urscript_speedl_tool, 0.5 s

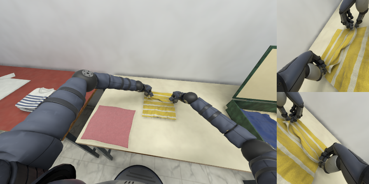R 288 587 481, 2 99 12, -4 -12 99, 5, tips 15 38 124, 21 58 125, 4 58 125, -13 58 122, -28 59 110. L 77 587 549, 1 99 12, -65 10 -76, 0, tips 16 -44 122, 21 -58 124, 4 -59 125, -13 -57 122, -27 -59 109. Base. Head 10 45. Camera 614, 0 71 71, 100 0 0

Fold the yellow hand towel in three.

speedl(in_tool([-0.002, -0.003, -0.006, 0.02, 0.00, 0.02]), a=5) # right
rq_move(193) # right
set_thumb([0.001, -0.013, -0.001]) # right
set_index([0.000, 0.014, 0.000]) # right
set_middle([0.000, 0.014, 0.000]) # right
set_ring([0.000, 0.015, 0.000]) # right
set_little([0.002, 0.018, 0.000]) # right
speedl(in_tool([-0.002, 0.000, -0.008, -0.01, 0.01, 0.00]), a=5) # left
rq_move(193) # left
set_thumb([0.000, 0.024, 0.004]) # left
set_index([-0.001, -0.017, 0.002]) # left
set_middle([0.000, -0.015, 0.001]) # left
set_ring([0.000, -0.014, 0.000]) # left
set_little([0.000, -0.014, 0.000]) # left
set_base([0.000, 0.000, 0.000])
set_head([0.00, 0.00])
